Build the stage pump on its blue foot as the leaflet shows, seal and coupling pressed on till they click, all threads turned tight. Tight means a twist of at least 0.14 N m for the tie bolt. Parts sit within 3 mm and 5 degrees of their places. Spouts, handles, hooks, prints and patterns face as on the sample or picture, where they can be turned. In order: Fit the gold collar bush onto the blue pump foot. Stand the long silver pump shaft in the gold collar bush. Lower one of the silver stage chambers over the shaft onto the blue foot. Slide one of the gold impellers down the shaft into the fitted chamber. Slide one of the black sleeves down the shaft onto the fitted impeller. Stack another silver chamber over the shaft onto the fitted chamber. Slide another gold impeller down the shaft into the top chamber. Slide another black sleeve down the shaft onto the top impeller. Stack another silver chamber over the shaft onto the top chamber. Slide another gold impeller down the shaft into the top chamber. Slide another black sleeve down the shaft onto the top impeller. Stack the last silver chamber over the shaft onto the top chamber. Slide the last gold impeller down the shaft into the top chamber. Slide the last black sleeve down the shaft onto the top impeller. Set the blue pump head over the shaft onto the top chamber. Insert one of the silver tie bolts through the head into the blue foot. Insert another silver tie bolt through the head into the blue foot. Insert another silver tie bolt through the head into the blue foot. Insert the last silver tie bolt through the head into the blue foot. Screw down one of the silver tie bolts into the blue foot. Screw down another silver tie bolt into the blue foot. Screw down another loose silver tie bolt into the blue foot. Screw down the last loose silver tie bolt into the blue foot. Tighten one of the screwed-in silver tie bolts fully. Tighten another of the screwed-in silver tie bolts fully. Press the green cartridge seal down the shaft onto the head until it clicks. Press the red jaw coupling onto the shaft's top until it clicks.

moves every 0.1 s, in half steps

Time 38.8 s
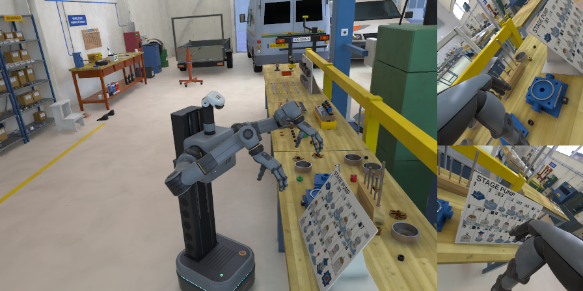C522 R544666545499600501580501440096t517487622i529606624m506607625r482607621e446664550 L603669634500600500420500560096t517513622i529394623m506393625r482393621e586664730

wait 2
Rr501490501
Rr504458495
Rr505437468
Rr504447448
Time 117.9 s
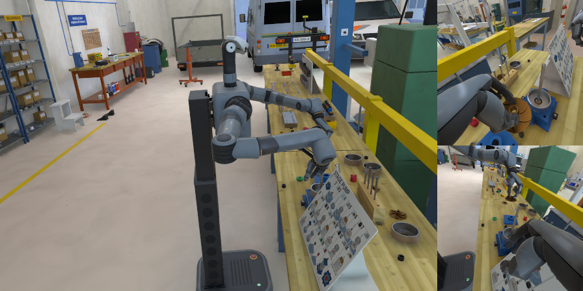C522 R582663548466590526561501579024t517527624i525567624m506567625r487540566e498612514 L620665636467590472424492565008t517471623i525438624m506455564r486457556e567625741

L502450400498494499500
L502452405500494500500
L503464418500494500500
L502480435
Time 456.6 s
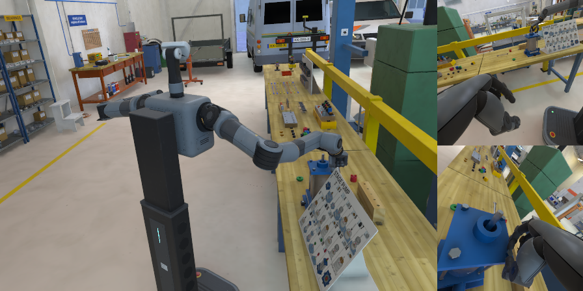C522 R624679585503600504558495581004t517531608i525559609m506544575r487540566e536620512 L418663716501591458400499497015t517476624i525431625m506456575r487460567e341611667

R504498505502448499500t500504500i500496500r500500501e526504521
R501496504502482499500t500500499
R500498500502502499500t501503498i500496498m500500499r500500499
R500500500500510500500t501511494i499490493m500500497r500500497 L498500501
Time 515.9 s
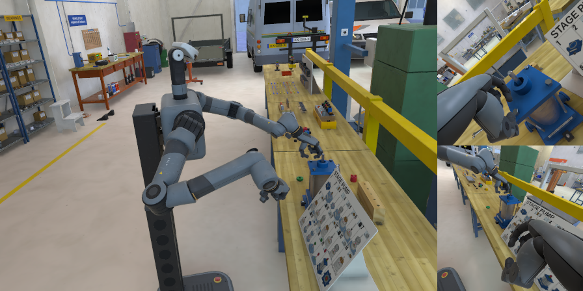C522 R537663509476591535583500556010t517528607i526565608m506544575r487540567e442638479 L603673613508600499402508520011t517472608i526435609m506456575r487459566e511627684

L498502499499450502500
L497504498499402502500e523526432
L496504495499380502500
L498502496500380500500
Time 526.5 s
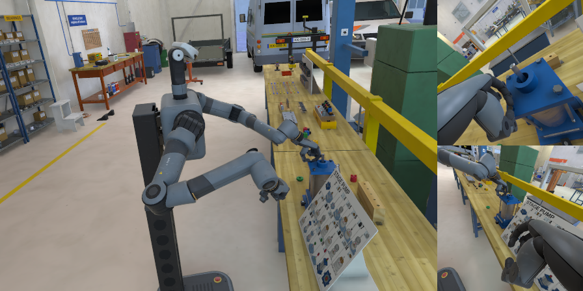C522 R536663509477591535583500556010t517528607i526565608m506544575r487540567e442638479 L603678613507600501402507484001t517467608i525445609m506456565r487459558e513630677

Lm500499498r500499499
hold
L501502503
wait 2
L502500501t502487494i499512492
L501498503t500501500i500501500
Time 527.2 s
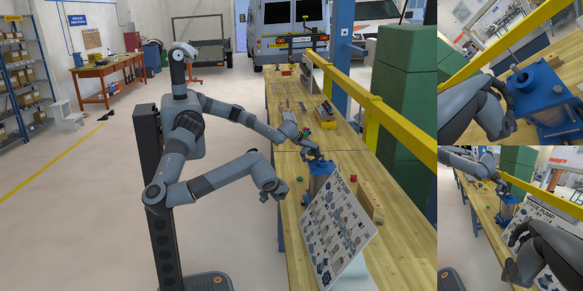C522 R536663509477591535583500556010t517528607i526565608m506544575r487540567e442638479 L603678613507600501402507484001t517468608i525445609m506455563r487458557e513630676

L499492502i500499500
L499488502t500502500i500498500
L497480501t500502500i500497500
L498476499t500506500i501492500m500501504r500501503
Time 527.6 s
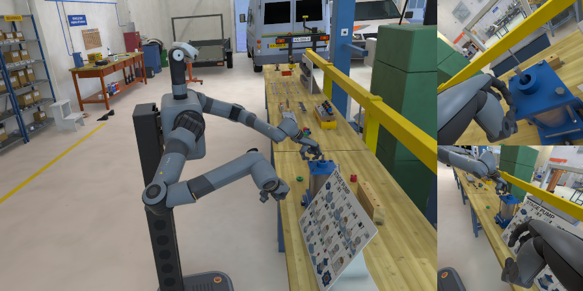C522 R537663509476591535583500556010t517528607i526565608m506544575r487540567e442638479 L603675614507600501402507484004t517470608i525442609m506455563r487458557e513629677

L498482499t500505500i501492500m500500506r500501505
Lt500502500m500500506r500502506
L501500498m500500506r500501506
Lm500500505
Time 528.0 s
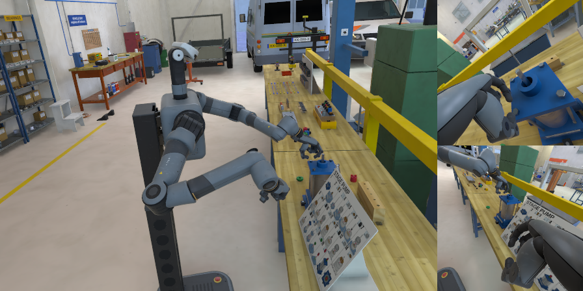C522 R537663509476591535583500556010t517528607i526565608m506544575r487540567e442638479 L603674613507600501402507484011t517473608i526435609m506456571r487460564e514628677

L500500500500494500500t500499500m500501505r500500503
L498500499500468500500e511502474
L498500496500438500500
L496502495500422500500
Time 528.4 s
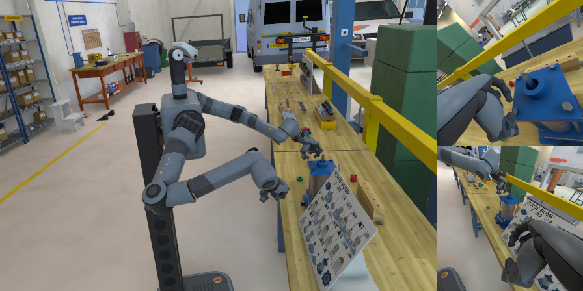C522 R536663509477591535583500556010t517528607i526565608m506544575r487540567e442638479 L602674613506600503411507455010t517472608i526435609m506456575r487460566e516629671

L496504495500422500500
L498504496501430498500e517500422
L497506498501444498500
L497510501500466500500
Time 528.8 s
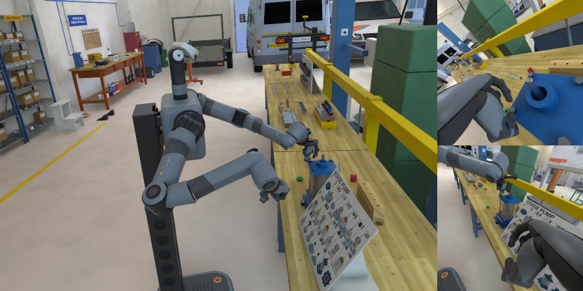C522 R537663509476591535583500556010t517528607i526565608m506544575r487540567e442638479 L601675612505600505441507420010t517472608i526435609m506456575r487460566e519630656

L499512502
L501510503
L499510502t500498500i500503500
L500508500t500496500i499506500
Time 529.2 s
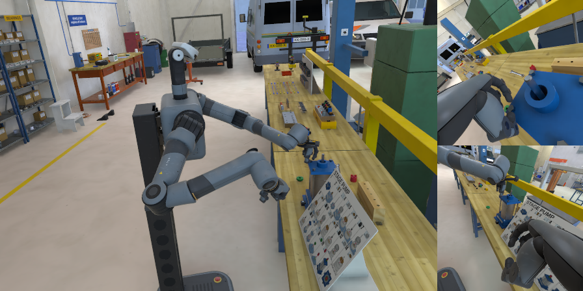C522 R537663509476591535583500556010t517528607i526565608m506544575r487540567e442638479 L601678613505600505443507418008t517471608i525436609m506456575r487460566e519631653

L502506501
L502502501500504500500i499506499
L501500503500506500500t500498499i499505499
L499500502500506500500
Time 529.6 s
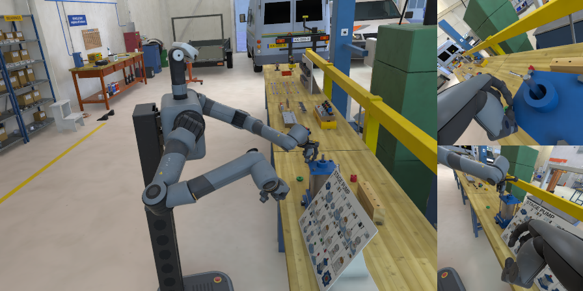C522 R537663509476591535583500556010t517528607i526565608m506544575r487540567e442638479 L602678613505600505440507420002t517468608i525443609m506456575r487460566e519631654

L499500502500514500500t500497500i500500499
L502500501500546500500t501493496i499508495m500500499r500500499
L502502501500578500500t503485492i499516490m500500497r500500497e485496589
L502502504500594500500t504479487i498521485
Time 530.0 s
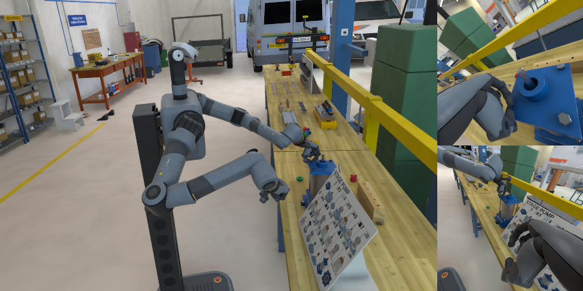C522 R536663508476591535583500556010t517528607i526565608m506544575r487540567e442639479 L602678612506600503414507450000t517467607i525444609m506456573r487460565e517631664

L504502505500598500500t503484492i499516490
L504502505500600500500t500494498i499505497m500500501r500500501e475476583
L504502505500594500500t499500500i500499500m500500502r500500502
L506500510500558500500t500502500i501495501
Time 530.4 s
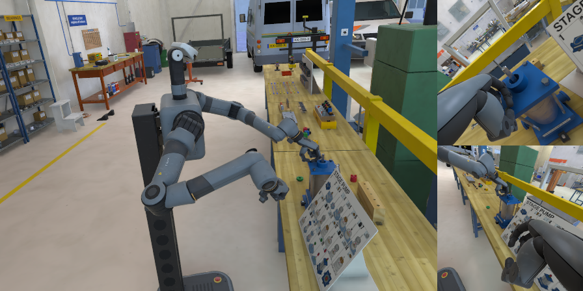C522 R536663509477591535583500556010t517528607i526565608m506544575r487540567e442639479 L602678612507600499402507516000t518467607i525445608m506457574r487460565e513627681

L506498510t499503500i500494501
L503494506498504499500t499503500i500496500
L499488502t500506500i501493500
L498480499r500500501
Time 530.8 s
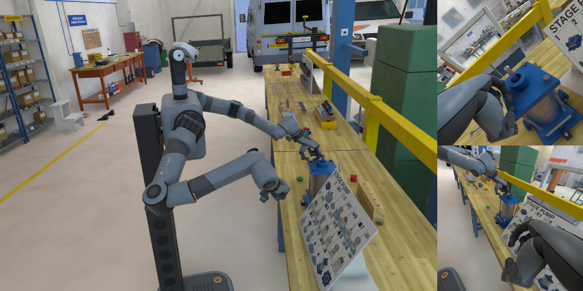C522 R537663509476591535583500556010t517528607i526565608m506544575r487540567e442639479 L603677613507600498402507520008t517472607i525438608m506456574r487460565e512626684

L499476497t500502500m500500501
L499484497
R500500500
L502500501
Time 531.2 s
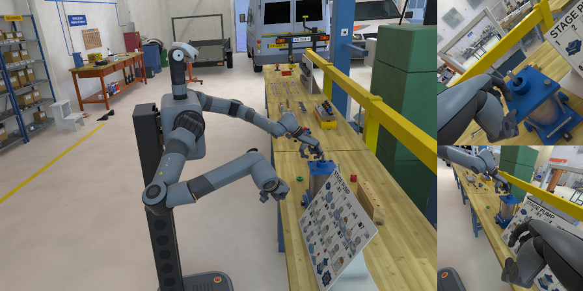C522 R537663509476591535583500556010t517528607i526565608m506544575r487540567e442639479 L603674612507600498402508520010t517473607i526435609m506457575r487460566e512624684

hold
L499498502
hold
L497502501499474502500t500499500
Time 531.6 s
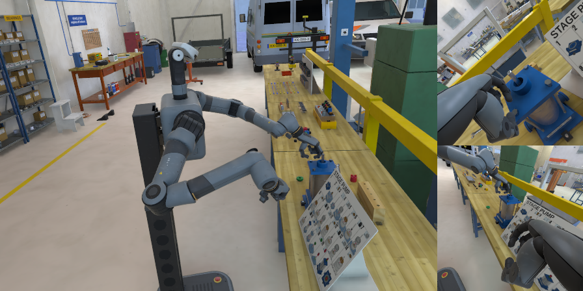C522 R536663509476591535583500556010t517528607i526565608m506544575r487540567e442639479 L603674613507600499402507518010t517473607i526435609m506456575r487460566e512624684

L497504501499426502500e517518454
R502500501 L496502500500392500500
L495498497503380499500
L496502495503386499500e530514385
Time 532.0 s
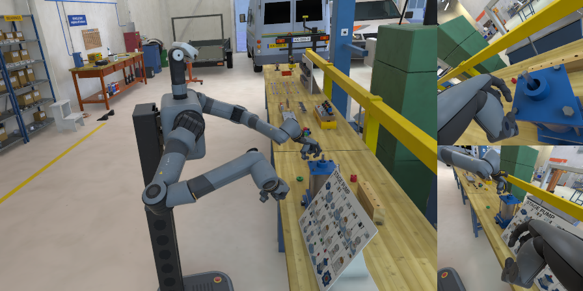C522 R537663509476591535583500556010t517528607i526565608m506544575r487540567e442638479 L602674613506600503417506445009t517472607i526435609m506456575r487460566e516629670

L496504495503402499500
L497506498503432499500
L497510501503468499500
L498512503
